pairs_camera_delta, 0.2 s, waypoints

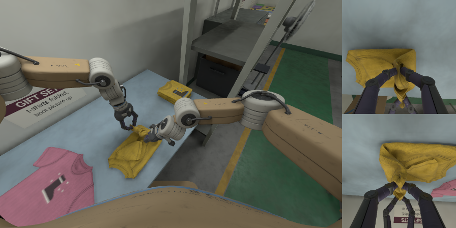R -111 103 569, -49 25 83, -53 67 -51, 1, tips 0 -9 146, 0 9 146. L -203 62 598, 7 65 76, 53 -67 52, 2, tips 0 10 146, 0 -8 145. Base. Head 0 52. Camera 621, 0 -61 -79

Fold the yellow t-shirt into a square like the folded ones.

R: position x=-1 y=+0 z=+0 grip=-1 thumb thumb_x=+0 thumb_y=+26 thumb_z=-16 index index_x=+0 index_y=-35 index_z=-23 | L: position x=-1 y=+0 z=+0 grip=-2 thumb thumb_x=+0 thumb_y=-25 thumb_z=-14 index index_x=+0 index_y=+33 index_z=-21 | base forward=-41 left=+25 turn_left=+0.1
